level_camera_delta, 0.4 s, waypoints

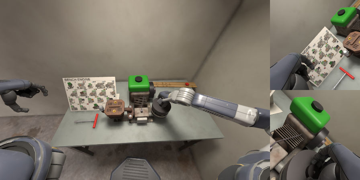R 187 526 361, 1 100 0, -23 0 97, 30, tips 15 24 124, 21 68 125, 4 70 126, -13 63 121, -28 65 109. L -410 306 219, 1 100 -1, -26 0 -97, 44, tips 15 -6 120, 15 -88 122, 7 -44 74, -10 -40 66, -21 -39 59. Base. Head 5 47. Camera 730, 0 73 68, 100 0 0

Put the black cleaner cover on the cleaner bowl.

R500512500500501500501t500499500i500501500m500500500r500501500l500501500 L501500500500500500501t500500500i500501499m500500500r500500500l500500500 B500500500
